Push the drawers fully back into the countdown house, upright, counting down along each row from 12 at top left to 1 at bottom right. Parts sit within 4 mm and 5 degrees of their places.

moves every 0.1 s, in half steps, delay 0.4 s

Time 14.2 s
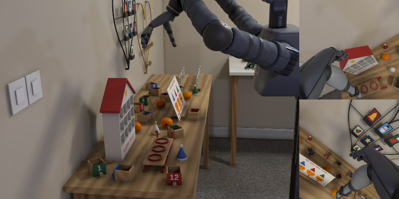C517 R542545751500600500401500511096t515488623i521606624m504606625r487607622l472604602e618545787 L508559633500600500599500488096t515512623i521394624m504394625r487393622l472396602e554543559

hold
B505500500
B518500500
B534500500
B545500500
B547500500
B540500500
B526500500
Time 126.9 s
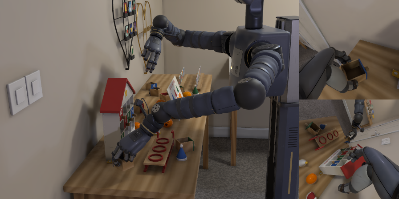C517 R496590670458591497508500400073t515503625i524590626m506591626r490541566l479539559e536572766 L472649560473591532576500565045t515486624i524426626m506426625r490459557l478460552e572582523

L491502505500536500500
L493504504500536500500
L493508504500536500500
L493510504500536500500e482510511
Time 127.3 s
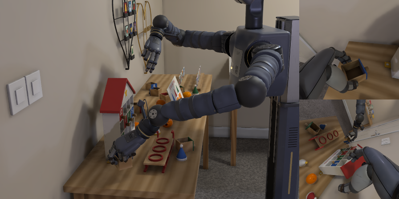C517 R496590670458591497508500400073t515503625i524590626m506591626r490541566l479539559e536572766 L470649562484591539592499539045t515486624i524426626m506426625r490458556l478459551e572580523

L495512504500536500500
L495514504501538502500
L497520505501536502500
L497526505501526502500
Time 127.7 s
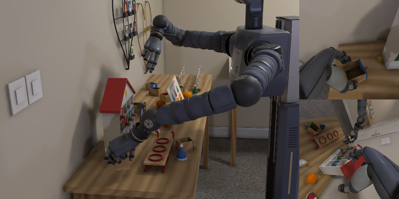C517 R496590670458591497508500400073t515503625i524590626m506591626r490541566l479539559e536572766 L469650562495591542599499513045t515486624i524426626m506426625r490458556l478459551e569580524

L497532503500516500500
L496528501498508501500
L494518502
L496508499
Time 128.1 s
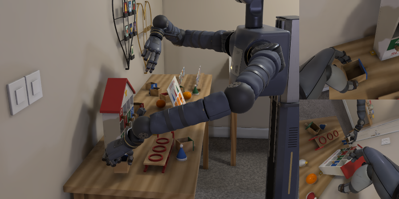C517 R496590670458591497508500400073t515503625i524590626m506591626r490541566l479539559e536571766 L468654563506590542599500487045t515486624i524426626m506426625r490458556l478459551e565586528

hold
L500500500
L500500500
Lt500486498i500506499m500508498
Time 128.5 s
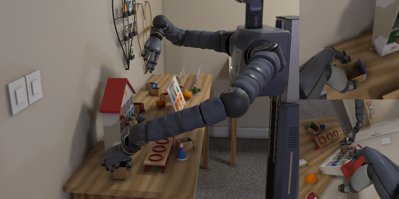C517 R496590670458591497508500400073t515503625i524590626m506591626r490541566l479539559e536571766 L467659564508591541598500482045t515486624i524426626m506426625r490458556l478459551e562590531

Lt500495500i500502500m500503500
Lt500501500i500499500m500499500
Lt500502500i500498500m500498500
Lt500503500i500496500m500497500
Lt500504500i500496500m500496500
Lt500510500i500487500m500486500r500500503l500501501
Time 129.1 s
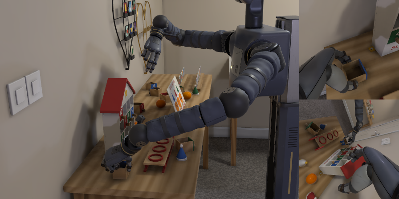C517 R496590670458591497508500400073t515503625i524590626m506591626r490541566l479539559e536571766 L467659564508591541598500482046t515487624i524426626m506426625r490458556l478459551e562591531

Lt500507500i500488500r500501504l501502505
Lr500502507l500501504
hold
Lr500500503l500500502
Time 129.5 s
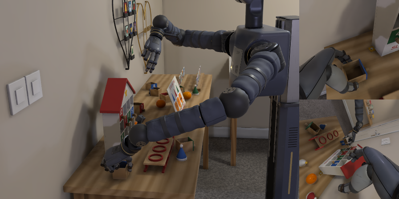C517 R496590670458591497508500400073t515503625i524590626m506591626r490541566l479539559e536571766 L467659564508591541598500482055t515491624i524421626m506422626r490458556l478459551e562591531

Lr500500502
L500498500r500500502l501500502
Ll501500502
L500492500r500500502
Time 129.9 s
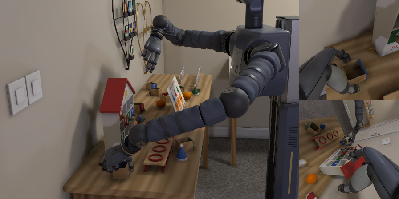C517 R496590670458591497508500400073t515503625i524590626m506591626r490541566l479539559e536571766 L467659563508591541598500482072t515497624i524410626m506410626r490460563l478460556e562591531

L502472499496500501500
L505452496490500503500l500500501
L508446492479500506500e515448479
L509452489470500510500
L507464490466500513500l501501501
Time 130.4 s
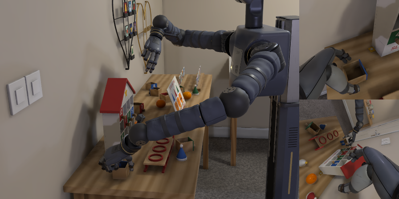C517 R496590670458591497508500400073t515503625i524590626m506591626r490541566l479539559e536571766 L467658563508591541598500482072t515497624i524410626m506410626r490460566l478460558e562590531

L506478492467498515500
L501492496469498515500
L498500501468498513500
L496504507465498510500
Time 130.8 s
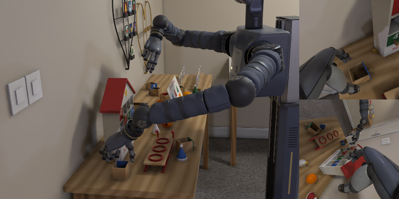C517 R496590670458591497508500400073t515503625i524590626m506591626r490541566l479539559e536572766 L469647561502597524598503482072t515497624i524410626m506410626r490460566l478460559e565581527

L494506514465498508500
L493506521464496506500
L494506524464496504500e463496523
L498504530463498500500e456492529
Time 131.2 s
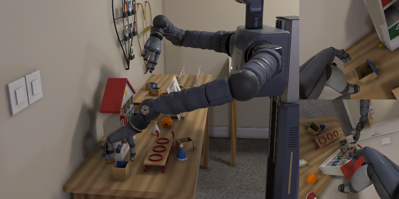C517 R496590670458591497508500400073t515503625i524590626m506591626r490541566l479539559e536572766 L469646559491600500598508482072t515497624i524410626m506410626r490460566l479461560e567575525

L500502531464498498500e457496531
Re503490503 L507502533464498498500
L511504532464500498500
L511508526471500500500
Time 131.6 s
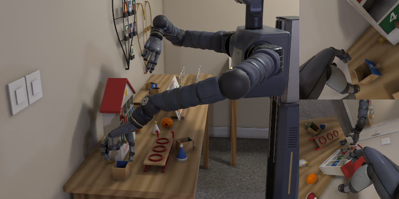C517 R496590670458591497508500400073t515503625i524590626m506591626r490541566l479539559e536572766 L467647563488596473598507482072t515497624i524410626m506410626r490460566l479461560e561575529

L509512516480500501500
L504508507490500501500
hold
hold
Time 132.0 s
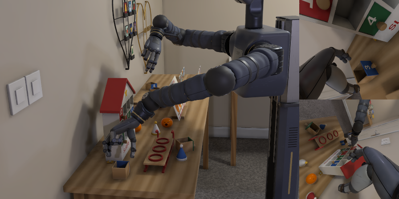C517 R496590670458591497508500400073t515503625i524590626m506591626r490541566l479539559e537570766 L469648569490585449598501482072t515497624i524410626m506410626r490460566l479461560e552574536

hold
L500516500t500496500i500503500m500504500
L500534500500498500500t500495500i500504500m500505500
L500542500
L498538499t500496500i500504500m500505500
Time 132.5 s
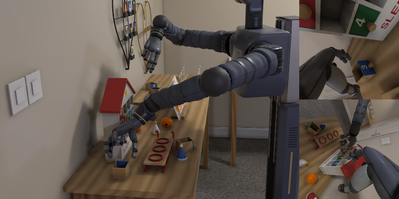C517 R496590670458591497508500400073t515503625i524590626m506591626r490541566l479539559e537571766 L469649570490582443598500482072t515497624i524410626m506410626r490460566l479461560e549575539

L500530500t500496500i500504500m500505500
L502518501t500496500i500504500m500505500
L500508500t500496500i500504500m500505500
Lt500496500i500505500m500505500
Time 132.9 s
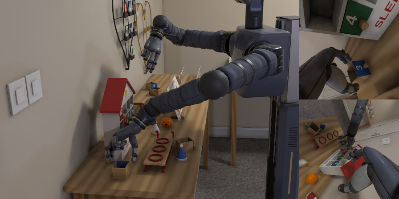C517 R496590670458591497508500400073t515503625i524590626m506591626r490541566l479539559e537571766 L470654570490582443599500483065t515494624i524413626m506414626r490460566l479461560e548579540

Lt500496500i500505500m500506500
Lt500496500i500505500m500506500
Lt500501500i500506500m500501500
Li500506500
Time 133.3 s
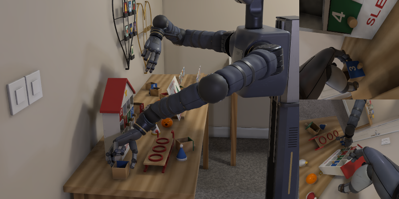C517 R496590670458591497508500400073t515503625i524590626m506591626r490541566l479539559e537571766 L469659570490582443599500483055t515489624i524418626m506420626r490460566l479461560e547581541

Lt500499500i500501500m500502499
Lt501490499i499502499m500505498r500500499l500500499
L502496499t501483498i499505499m500508498r500500497l500500497
L502482499500502500500t501480497i499508498m500509498l501500497
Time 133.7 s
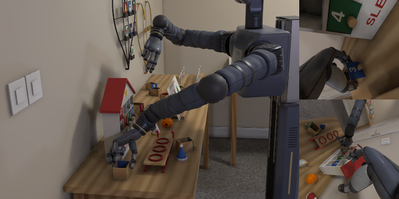C517 R496590670458591497508500400073t515503625i524590626m506591626r490541566l479539559e537571766 L469659570490582443599500483048t515487625i524424626m506424626r490460566l479461560e547581541

L504460499500506500500r500500497
L512436492500516500500i499510498m500510497r500500497l501499497
L522418488499526498500e547450454
Re499500498 L527414486499532496500r500500497e558446453
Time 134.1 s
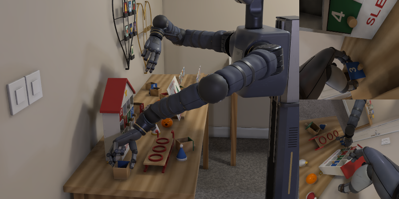C517 R496590670458591497508500400073t515503625i524590626m506591626r490541566l479539559e537571766 L469659570490582443599500483047t515486624i523425625m506425625r490460565l479461559e547581541

L530420488499534496500t501481497i499509499m499510498r500500497l500500498e561454456
L531426491498536494500
L531430493500536494500r500499497l500499498
L532436497500534494500
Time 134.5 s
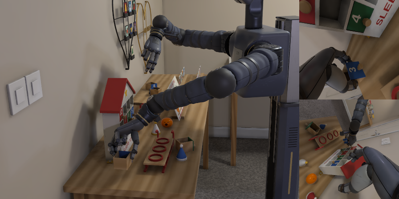C517 R496590670458591497508500400073t515503625i524590626m506591626r490541566l479539559e537571766 L472647569484582445596499471046t515486624i524426625m507426625r490460562l479460555e554574534

L532442502498534492500
L529450508496536495500r500499498l500499499
L528460513496536495500
L526470520497534497500
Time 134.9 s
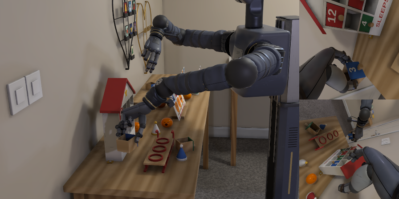C517 R496590670458591497508500400073t515503625i524590626m506591626r490541566l479539559e537570766 L478630567473582450585496447045t515486624i523426626m506426626r490460559l479460553e568566525

L525478528498536501500r500498499
L522490533499536502500
L521502540501536502500
L519514547501534504500e504498499
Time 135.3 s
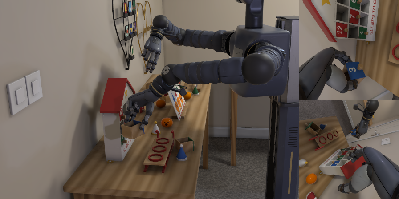C517 R496590670458591497508500400073t515503625i524590626m506591626r490541566l479539559e537570766 L484619569464582457568491427045t515486624i523426626m506426626r490459557l478459552e577562521

L514522550502534508500
L511528555503534510500
L509538556505534509500
L508544558505534509500
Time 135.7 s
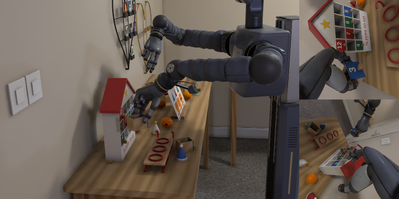C517 R496590670458591497508500400073t515503625i524590626m506591626r490541566l479539559e537570766 L488616575453582466548491413045t515486624i523426626m506426626r490457556l478459551e581563520

L504548559504534507500
L501552558504534507500
L497556557506534507500
L492560560504534505500
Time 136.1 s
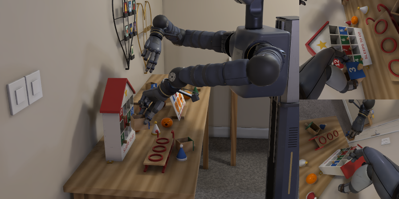C517 R496590670458591497508500400073t515503625i524590626m506591626r490541566l479539559e537571766 L491622589441579483522495402045t515486624i523426626m506426626r490457556l478459551e579564520

L486560560501530504500t500481497i500509498m500510497
L478546548501518502500
L474530532e461522525
L482512517501502502500e476508517
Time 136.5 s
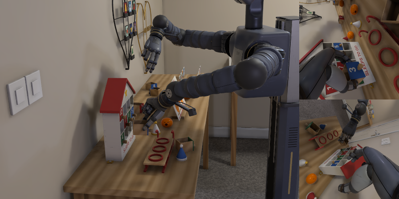C517 R496590670458591497508500400073t515503625i524590626m506591626r490541566l479539559e537571766 L491632601435576499499499400045t515486624i523426626m506426626r490457556l478459551e570567523

Le495502504
hold
L501500498
hold
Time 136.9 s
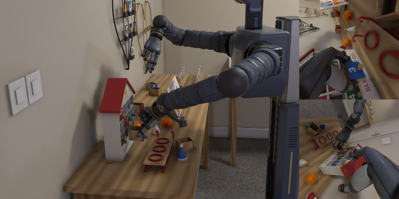C517 R496590670458591497508500400073t515503625i524590626m506591626r490541566l479539559e537571766 L486644613434575512482500402045t514486624i524426625m506426625r490457556l478459551e560574530

L497502503503500503500
L491504505504500507500
L487506504
L481506505500500500500
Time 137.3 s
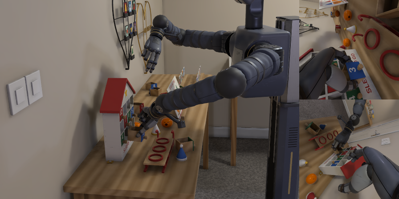C517 R496590670458590497508500400073t515503625i524590626m506591626r490541566l479539559e537571766 L486644614434574512482500402045t514486624i524426625m506426625r490457556l478459551e559575530

L477502506499500490500
L474492505498500486500
L476490504498500486500
L478492504497500488500
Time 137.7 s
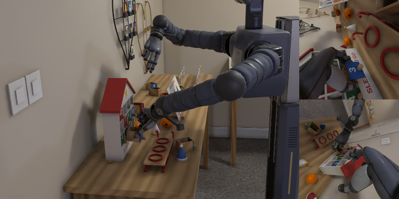C517 R496590670458591497508500400073t515503625i524590626m506591626r490541566l479539559e537571766 L484645614432572513482501402045t514486624i524426625m506426625r490457556l478459551e558577531

L488494501498500492500
L496498501
hold
hold
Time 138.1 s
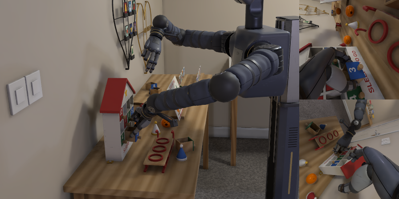C517 R496590670458591497508500400073t515503625i524590626m506591626r490541566l479539559e537571766 L479645616438578513482502402045t514486624i524426625m506426625r490457556l478459551e554578534

L500500500t501486498i499506499m500508498
Lt500495500i500502500m500503500
Lt500501500i500499500m500499500
Lt500502500i500498500m500498500
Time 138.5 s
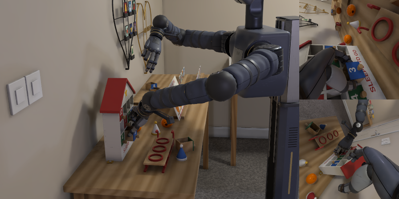C517 R496590670458591497508500400073t515503625i524590626m506591626r490541566l479539559e537571766 L477644616441580512482501402045t514486624i524426625m506426625r490457556l478459551e553578535

L504500499t500503500i500497500m500497500
L510500497t500504500i500496500m500496500e505488495
L525500493501500504500t500510500i500487500m500487500r500502504l500501502
L540500487502500508500t501508500i500487500m500487500r500501503l500502505
R502498499 L542502478501500512500t501505500r500502507l500501504
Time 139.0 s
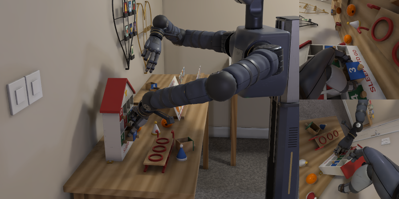C517 R496590670458591497508500400073t515503625i524590626m506591626r490541566l479539559e537571766 L477644616441580512482501402049t514488624i524424625m506424626r490457556l478459551e553578535

L531506469501500512500r500500504
L510508462503500512500r500500504l501500502
L491510461503500510500r500500502
L472508473500500508500r500500502l500500502
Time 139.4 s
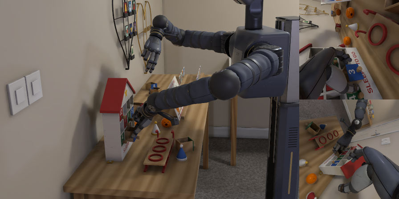C517 R496590670458591497508500400073t515503625i524590626m506591626r490541566l479539559e537571766 L482644614439578513482501402068t514496624i524413626m507413626r490458558l478460553e556577532

L459502488l500500502
L455498502501500502500r500500502
L455496508r500501501e470506521
L465498508e476502517
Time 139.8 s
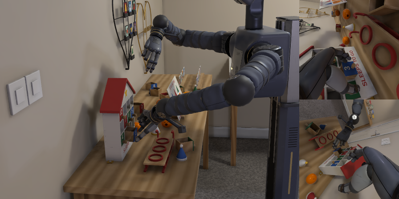C517 R496590670458591497508500400073t515503625i524590626m506591626r490541566l479539559e537571766 L485646607432572514482501402073t515497624i524410625m507409626r490459563l479460557e565581527

L478500504r500501501l500501501e486502510
Le495500504
Li499501500m499500500
hold
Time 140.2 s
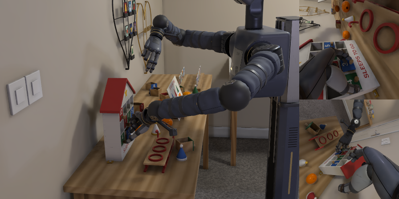C517 R496590670458591497508500400073t515503625i524590626m506591626r490541566l479539559e537571766 L476646606430570514482501402073t515497624i524409625m507409626r490459565l478460559e561584530

hold
R519500501 L519498495m498500500
R540500503 L543496490
R560498506 L555492489
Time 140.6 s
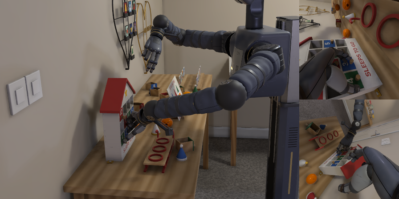C517 R496590670458590497508500400073t515503625i524590626m506591626r490541566l479539559e537571766 L474646607430570514481501402073t515497624i524409625m507409625r490460566l478461560e559585531

R568498506 L551484490m501500500
R559500504 L545466492m501500500
R542500503 L542448493e537464477
R521500502 L540440493e536458480
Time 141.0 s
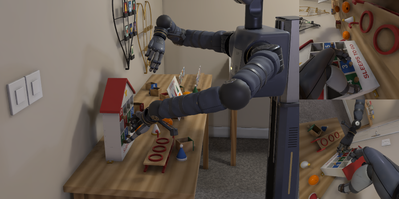C517 R500590671458591497508500400073t515503625i524590626m506591626r490541566l479539559e538571767 L478646606430570514482501402073t515497624i523410625m506410625r490460566l478461560e562583529

L540442493
L536454494
L529470494
L515486496
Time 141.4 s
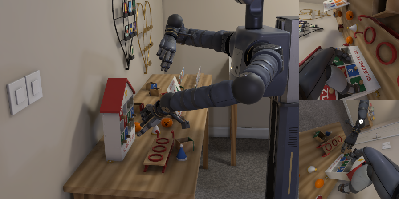C517 R513589672457590497508500400073t515503625i524590626m506591626r490541566l479539559e542570771 L489637604430570514482501402073t515497624i523410625m506410625r490460566l478461560e571578523

hold
L501500502
hold
hold
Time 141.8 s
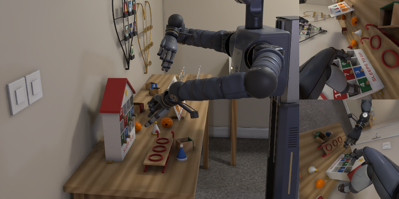C517 R513589672458590497508500400073t515503625i524590626m506591626r490541566l479539559e542570771 L496628602430570514482501402073t515497624i523410625m506410625r490460566l478461560e578572520

hold
B500500504
B500500512
B500500522
R501500498 L501500496 B500500531
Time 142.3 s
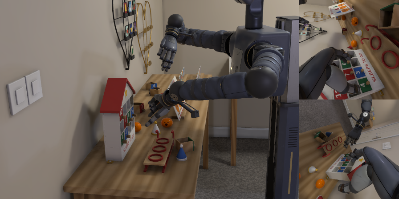C517 R513590672458591497508500400073t515503625i524590626m506591626r490541566l479539559e542570771 L496628602430570514482501402073t515497624i523410625m506410625r490460566l478461560e579572520

B500500539
R501500498 L501500498 B500500546
B500500553
B500500560
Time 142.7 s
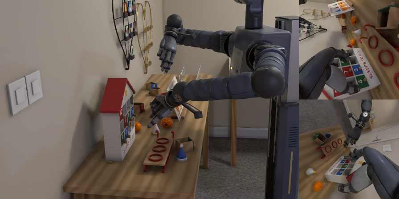C517 R512590667458591495512500401073t515503625i524590626m506591626r490541566l479539559e538570768 L499628597430570510486501401073t515497624i523410625m506410625r490460566l478461560e583572519

L502500499 B500500566
B500500570
R501500498 B500500574
B500500577
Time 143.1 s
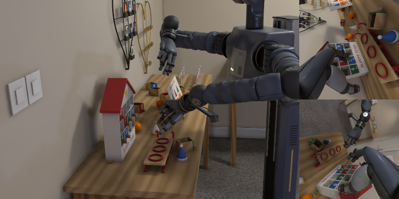C517 R512590654459591490525500403073t515503625i524590626m506591626r490541566l479539559e523570756 L507628582429570502499501400073t515497624i523410625m506410625r490460566l478461560e603572515

B500500580
B500500581
L502500499 B500500582
B500500581
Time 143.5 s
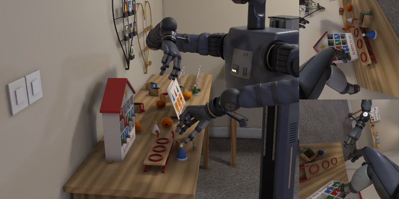C517 R515590628462591480547500412073t515503625i524590626m506591626r490541566l479539559e504570734 L528628557431570485523501403073t515497624i523410625m506410625r490460566l478461560e633572515

B500500579
B500500577
B500500573
B500500569
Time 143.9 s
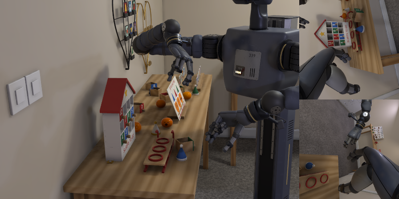C517 R525590603468591472567500426073t515503625i524590626m506591626r490541566l479539559e488570703 L555628538437570468546501411073t515497624i523410625m506410625r490460566l478461560e667572522

B500500563
B500500557
L498500501 B500500550
B500500544
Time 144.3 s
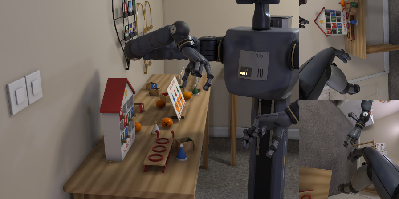C517 R540590583476591465582500443073t515503625i524590626m506591626r490541566l479539559e481570671 L584628526445570454565501424073t515497624i523410625m506410625r490460566l478461560e697572537

B500500536
R498498501 L498498501 B500500527
B500500518
R497500503 B500500510
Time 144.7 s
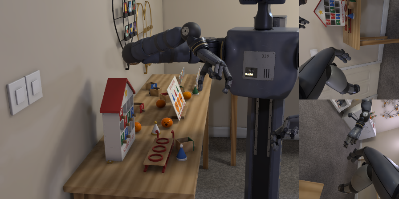C517 R553590571482591462591500458073t515503625i524590626m506591626r490541566l479539559e480570646 L606628522454570446577501436073t515497624i523410625m506410625r490460566l478461560e716573552

L498500501 B497500503
B488500499
B475500499
B463500500
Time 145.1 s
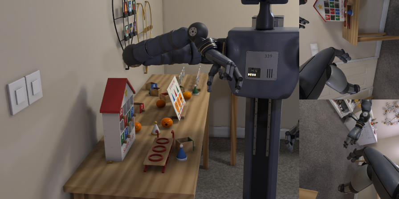C517 R560589566485591460594500465073t515503625i524590626m506591626r490541566l479539559e482570634 L616628521458570443581501442073t515497624i523410625m506410625r490460566l478461560e725572561

B453500500
B445500500
B440500500
B437500500
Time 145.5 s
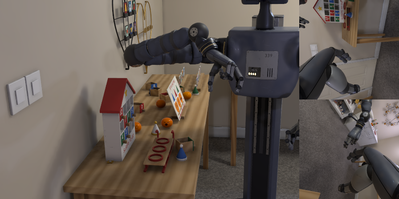C517 R562590572485591461594500465073t515503625i524590626m506591626r490541566l479539559e483570639 L618628528458571443581501442073t515497624i523410625m506410625r490460566l478461560e727572567

B438500500
B442500500
B448500500
B457500500
